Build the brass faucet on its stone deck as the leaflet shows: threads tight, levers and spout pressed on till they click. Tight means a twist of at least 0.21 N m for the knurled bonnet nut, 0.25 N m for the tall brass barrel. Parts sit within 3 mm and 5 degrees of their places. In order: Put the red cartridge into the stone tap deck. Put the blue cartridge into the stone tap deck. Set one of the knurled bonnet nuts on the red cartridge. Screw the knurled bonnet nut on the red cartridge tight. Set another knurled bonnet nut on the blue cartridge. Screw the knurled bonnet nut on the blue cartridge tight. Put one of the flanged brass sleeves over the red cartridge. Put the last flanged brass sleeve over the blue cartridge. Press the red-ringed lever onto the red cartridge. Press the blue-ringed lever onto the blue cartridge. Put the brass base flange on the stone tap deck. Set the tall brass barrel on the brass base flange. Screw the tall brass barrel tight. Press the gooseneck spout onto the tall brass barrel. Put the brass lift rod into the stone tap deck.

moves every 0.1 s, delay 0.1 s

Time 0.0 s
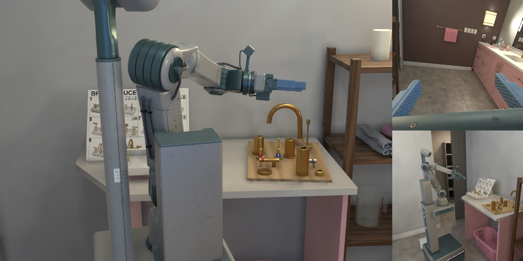C517 R574571579599506488490474404110e482544508

hold
B500500499
B500500495
B500500488
B500500481
B500500476
B500500471
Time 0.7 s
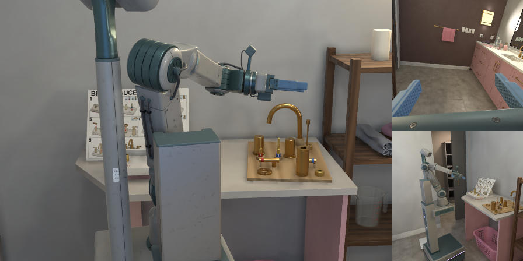C517 R576571576598506484486474404110e481544509

B500500466
B500500460
R500500499 B500500455
B500500451
B500500447
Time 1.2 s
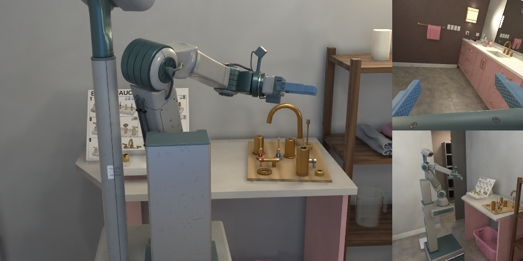C517 R581571563595506470473474407110e477544510

B500500442
B500500437
B500500433
B500500430
B500500426
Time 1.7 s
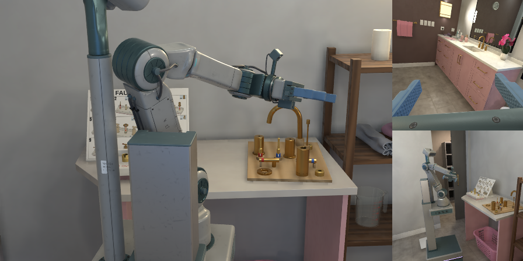C517 R585571542586506450453474416110e472544514

B500500423
B500500420
B500500418
R500500499 B500500415
B500500413
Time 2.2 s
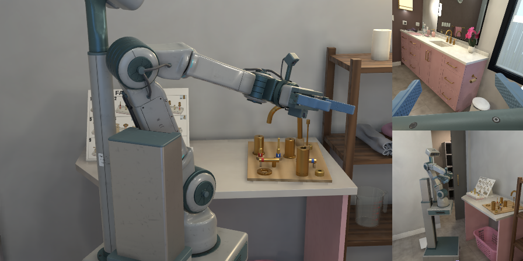C517 R583571514568506427431474433110e467544520

B500500412
B500500412
B500500411
B500500411
B500500411
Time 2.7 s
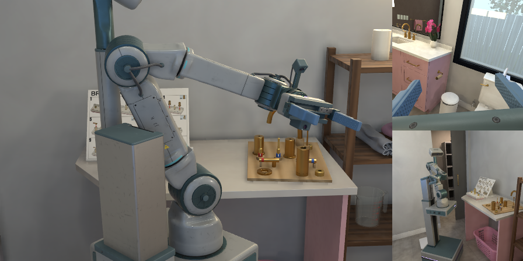C517 R572571485541506409413474458110e464544528

B500500411
B500500412
B500500414
B500500416
B500500418
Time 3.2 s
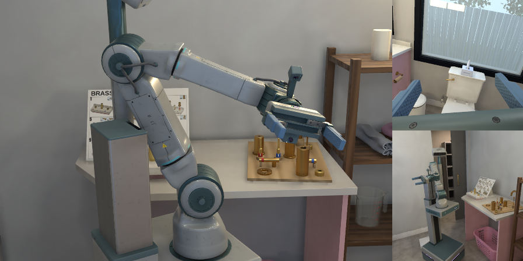C517 R553571462511506401404474488110e463544536

B500500420
R501500500 B500500423
B500500426
B500500430
B500500434
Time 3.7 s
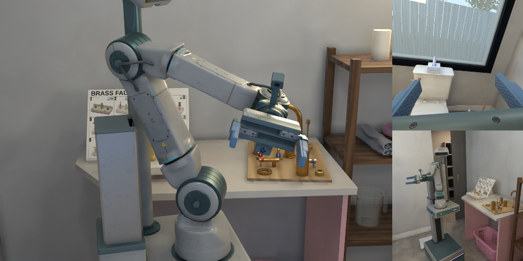C517 R530571447482506402405474516110e465544543

B500500438
B500500442
B500500447
B500500452
B500500457
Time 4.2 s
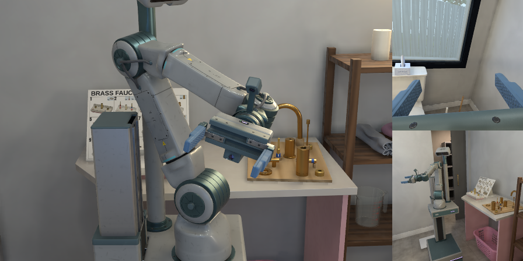C517 R511571440461506408410474536110e468544548

B500500462
B500500467
R501500500 B500500472
B500500478
B500500484
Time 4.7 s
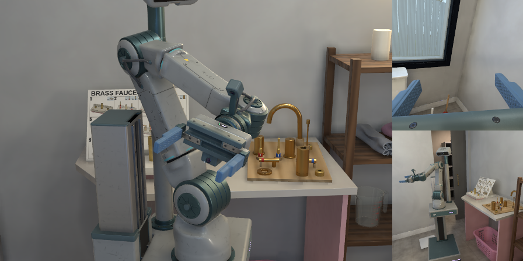C517 R499571439450506414416474547110e470544551

B500500490
hold
B501500501
B502500508
B504500515
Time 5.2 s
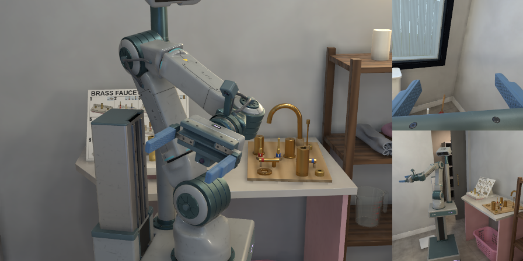C517 R497571438448506415417474549110e470544551

B506500523
R501500500 B509500529
B510500535
B512500541
B514501546
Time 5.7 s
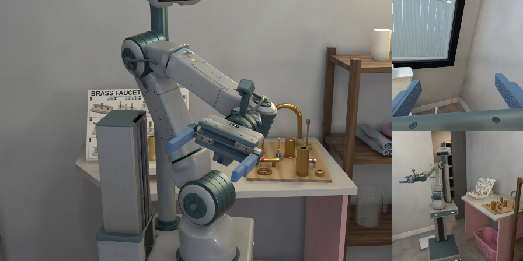C517 R510571439457506410412474541110e473544548

B516501551
B517501556
B518501561
R501500500 B519501566
B521501570
